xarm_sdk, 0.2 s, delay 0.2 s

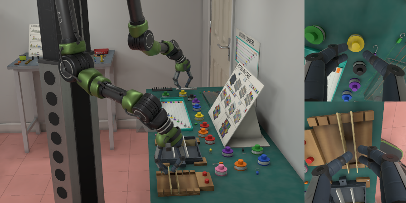R 509 -244 64, 0 0 -100, -86 -51 0, 10, tips 0 -14 146, 12 13 147, -12 13 146. L 127 689 67, 0 0 -100, 70 71 0, 28, tips 0 23 146, 12 -22 147, -12 -22 147. Base. Camera 1071 -1347 721, -47 83 -32, 87 48 -3
right.set_servo_cartesian([508.9, -244.3, 63.7, -179.9, 0.1, -59.6])
right.set_gripper_position(68)
right.move_thumb(0.0, -13.9, 145.5)
right.move_index(11.5, 13.1, 146.6)
right.move_middle(-11.5, 13.3, 146.3)
left.set_servo_cartesian([127.0, 688.5, 67.1, -179.9, 0.1, 135.2])
left.set_gripper_position(192)
left.move_thumb(0.0, 23.4, 145.7)
left.move_index(11.5, -22.2, 146.9)
left.move_middle(-11.5, -22.0, 146.9)
base.move(0.0, 0.0, 0.0)

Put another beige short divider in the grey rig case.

right.set_servo_cartesian([509.7, -244.9, 59.2, -180.0, 0.0, -59.7])
right.set_gripper_position(70)
right.move_thumb(0.0, -13.6, 145.0)
right.move_index(11.5, 13.2, 146.6)
right.move_middle(-11.5, 13.5, 146.4)
left.set_servo_cartesian([126.8, 688.8, 66.8, -179.9, 0.1, 135.2])
left.set_gripper_position(190)
left.move_thumb(0.0, 23.4, 146.0)
left.move_index(11.5, -22.3, 146.8)
left.move_middle(-11.5, -22.4, 146.8)
